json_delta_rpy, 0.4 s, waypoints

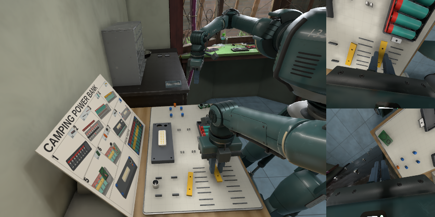R 353 -312 136, 0 0 -100, 35 94 0, 6. L 377 160 35, 0 -1 -100, -100 -4 0, 15. Base. Camera 530 539 499, 0 -86 -52, -100 3 -5

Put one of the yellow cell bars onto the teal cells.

{"right": {"position": {"x": -0.2, "y": -0.1, "z": 0.3}, "grip": 0.07}, "left": {"position": {"x": -18.7, "y": -64.2, "z": 21.2}, "rotation": {"roll": -0.4, "pitch": 0.3, "yaw": -2.0}, "grip": 0.00}, "base": {"forward": -0.1, "left": -0.1, "turn_left": 0.0}}
